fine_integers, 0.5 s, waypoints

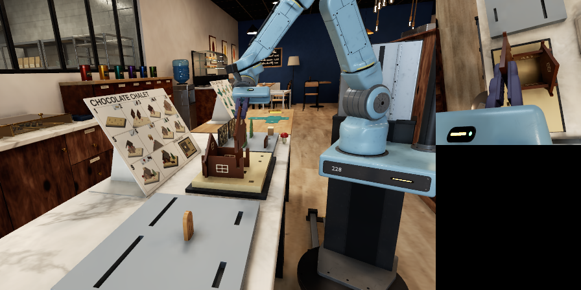R 469 -248 1021, 71 27 -66, 36 -93 1, 6. Base. Camera 1069 142 1132, -76 -59 -27, -61 79 -5
46857,-24770,102070,-26890,-4984,-12241,610,0,0,0

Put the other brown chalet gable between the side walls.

46617,-24820,99726,-26932,-4965,-12106,473,6,5,0
